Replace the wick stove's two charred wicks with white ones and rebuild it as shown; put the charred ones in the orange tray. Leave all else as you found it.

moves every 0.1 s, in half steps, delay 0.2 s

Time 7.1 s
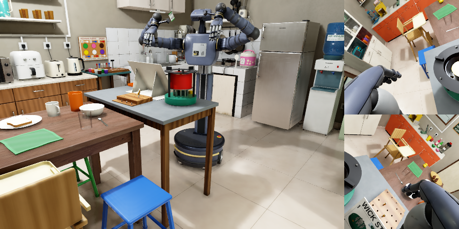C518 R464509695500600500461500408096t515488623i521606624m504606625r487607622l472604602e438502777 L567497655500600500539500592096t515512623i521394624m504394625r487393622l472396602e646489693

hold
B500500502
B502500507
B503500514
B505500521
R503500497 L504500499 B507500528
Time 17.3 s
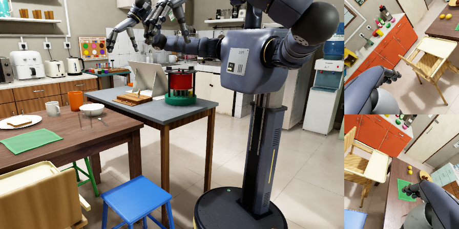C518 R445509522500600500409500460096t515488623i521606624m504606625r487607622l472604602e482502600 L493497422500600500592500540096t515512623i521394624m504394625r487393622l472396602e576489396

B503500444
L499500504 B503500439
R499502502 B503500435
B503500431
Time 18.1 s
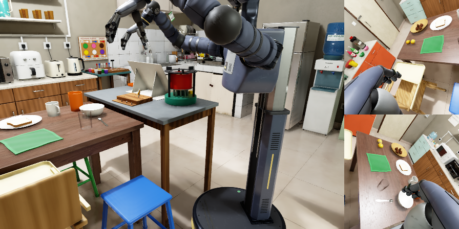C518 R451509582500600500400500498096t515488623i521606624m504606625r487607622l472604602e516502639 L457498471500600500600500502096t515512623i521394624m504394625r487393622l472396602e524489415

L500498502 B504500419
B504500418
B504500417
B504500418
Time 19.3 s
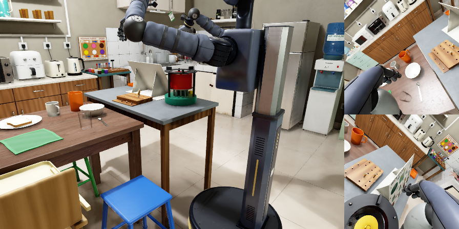C518 R517509666500600500423500564096t515488623i521606624m504606625r487607622l472604602e604502666 L448497579500600500576500436096t515512623i521394624m504394625r487393622l472396602e462489493

B502500450
B502500457
R499500499 B502500463
R497500497 B502500469
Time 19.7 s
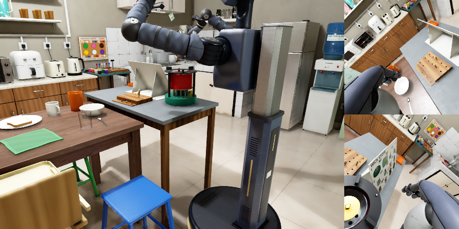C518 R538509677500600500434500575096t515488623i521606624m504606625r487607622l472604602e624502663 L457497601500600500565500424096t515512623i521394624m504394625r487393622l472396602e457489514

L497500497 B501500476
B501500484
R497498498 B501500490
R497498498 L500500497
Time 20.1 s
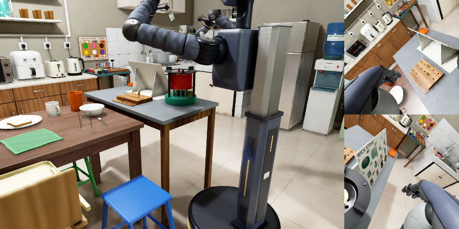C518 R549509681500600500440500580096t515488623i521606624m504606625r487607622l472604602e633502661 L462497612500600500559500420096t515512623i521394624m504394625r487393622l472396602e455489524

hold
hold
hold
hold
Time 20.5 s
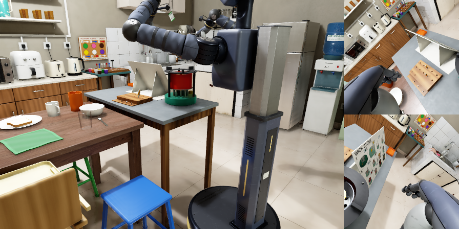C518 R550509681500600500441500581096t515488623i521606624m504606625r487607622l472604602e634502661 L462497612500600500559500419096t515512623i521394624m504394625r487393622l472396602e455489525

R499506494t500505501i500495501m500494500r500494500l500496502 L505508516500508500500t500495501i500505501m500506500r500506500l500504502
R499514487t500512501i500488501m500488500r500488500l500491505 L510520534500516500500t500489501i500512501m500512500r500512500l500509505
R497522483i500487501m500488500r500488500l500492504 L513532554500524500500t500489501i500513501m500512500r500512500l500508504
R494526481t500513500i500488500m500488500r500488500l500494503 L519538569500530500500t500487500i500512500m500512500r500512500l500506503
R491530479t500512500i500489500m500488500r500488500l501492503 L526542573500534500500t500488500i500511500m500512500r500512500l501508503
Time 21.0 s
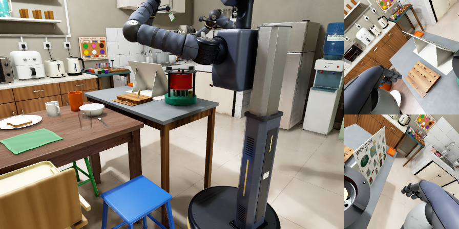C518 R549511679500600500441500581087t515496624i521597626m504598625r488598622l472599605e634503661 L464500617500600500552500415087t515505624i521403626m504402625r488402622l472401605e455491530

R491532479t500513500i500489500m500488500r500488500l501492503 L527542572500534500500t500488500i500511500m500512500r500512500l501508503
R487530481t500513500i500489500m500488500r500488500l501490502 L529542568502534501500t500487500i500511500m500512500r500512500l500510502
R484528481t500506500i500498500m500499500r500495500l500492501 L533544566503534500500t500494500i500502500m500501500r500505500l500508501
R482530484t501520497i500491499m500496499r500495500l500492500 L534544565501536498500t501479497i500509499m500504499r500505500l500508500e516520546
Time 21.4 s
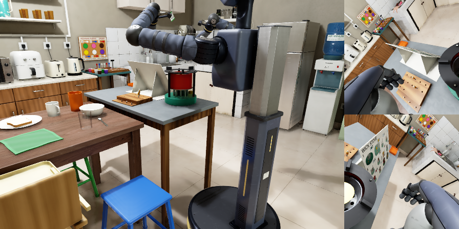C518 R547518674500600500441500581058t515510624i521583626m504584625r488584622l473589609e634506661 L469510633500600499528499404059t515490624i521417626m504416625r488416622l473411609e458496541

R479530487t500502500i500497500m500496500l499497499 L536544563500536500500t500498500i500503500m500504500r500503500l500503499
R480530490t501515498i500489499m500493499l500497499 L540544561502534501500t500489498i500509499m500506499l500503499
R479530492t499493501i500501500m500497500 L541544560503534500500t499507501i500499500m500503500
R475530494 L541542555501534498500
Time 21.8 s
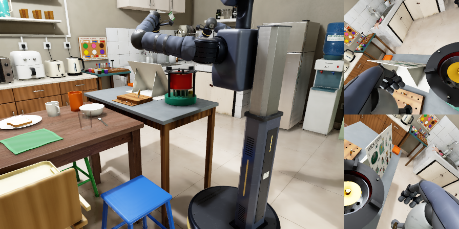C518 R543524671500600500441500581039t515523623i521575625m504578625r488578622l472580609e631508661 L477520648500600499501499400039t516477624i521424625m504422625r488422622l473419609e462501552

R472530497 L541542552500534500500
R474530501 L542542548502534501500
R476526502 L541538542502532501500
R480520503 L532528531500524500500
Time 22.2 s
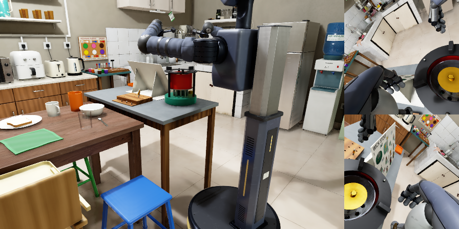C518 R538531670500600500441500581043t514518624i521576625m504576625r488577622l473579609e627511662 L486529660500600500475500403043t515482624i521424625m504424625r488423622l473421609e469506564

R486512502 L522518521500516500500
R493506500 L510510510
hold
hold
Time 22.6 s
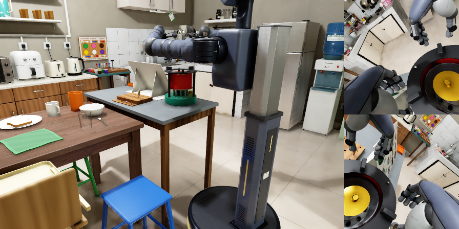C518 R534535671500600500441500581044t514518624i521576625m504576625r488577622l473579609e625512662 L493535667500600499459500409044t515483624i521424625m504424625r488423622l473421609e475509570

hold
hold
hold
hold
hold
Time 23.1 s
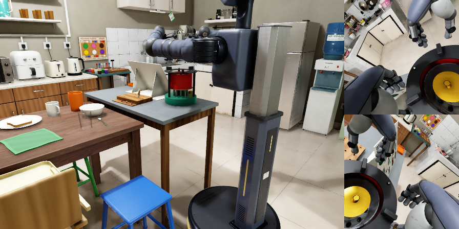C518 R534535671500600500441500581044t514518624i521576625m504576625r488577622l473579609e625512662 L493535667500600500459500409044t515483624i521424625m504424625r488423622l473421609e475509570

hold
R502512501500502500500t501505500i500496500m500496500r500495500l500494500 L501512498t500495500i500504500m500504500r500505500l500507500
R502526501 L500526500
R500538500i500496500m500496500r500495500l500494500 L500538500i500504500m500504500r500505500e495516494
R500542500t500504500i500496500m500496500r500495500l500494500 L500544500t500496500i500504500m500504500r500505500l500506500e494518491
R500536500i500496500m500496500r500495500l500494500 L498536499t500496500i500504500m500504500r500505500
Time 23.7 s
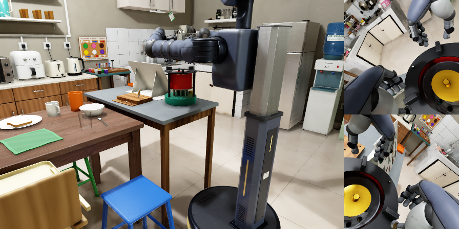C518 R534540671500600500442500581036t515522624i521573625m504572625r488573622l473573609e625515662 L493540667500600500459500409036t515478624i521427625m504428625r488428622l473427609e474511569

R501526498t500503500i500496500m500496500r500495500 L501526498i500504500m500504500r500505500l500505500
R501514498t500503500i500496500m500496500r500495500l500495500 L501514498t500496500i500504500m500504500r500505500l500505500
R500504500t500504500i500496500m500496500r500495500l500496500 Lt500496500i500504500m500504500r500505500
Rt500504500i500496500m500496500r500495500l500496500 Lt500496500i500504500m500504500r500505500l500504500
